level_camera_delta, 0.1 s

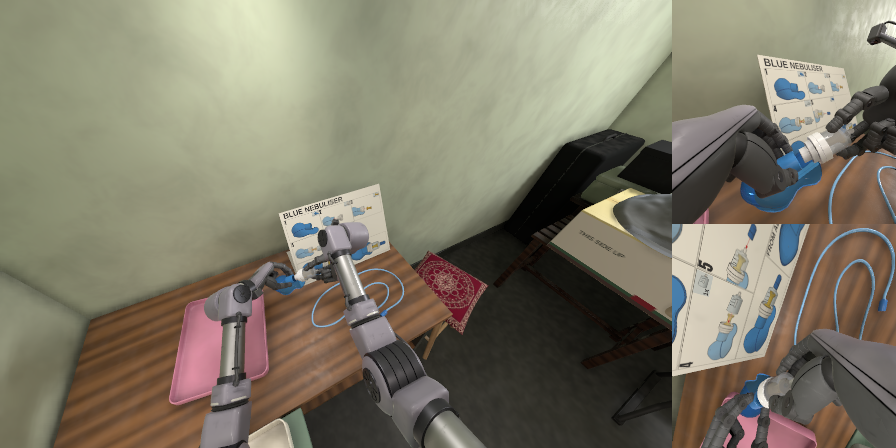R -81 631 423, -88 47 -9, 46 88 12, 27, tips 15 24 124, 22 66 125, 5 68 125, -12 43 56, -28 40 51. L -160 661 414, 67 71 22, 11 20 -97, 20, tips 15 -28 124, 22 -63 125, 5 -62 125, -12 -43 56, -28 -40 51. Base. Head -13 44. Camera 786, 0 70 72, 100 0 0

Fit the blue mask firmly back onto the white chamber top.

R507496500500500500485t504533488i499484494m500484494r500500500l500500500 L500500500500500500486t504464485i498519493m500517492r500501500l500500500 B500500500 E500500
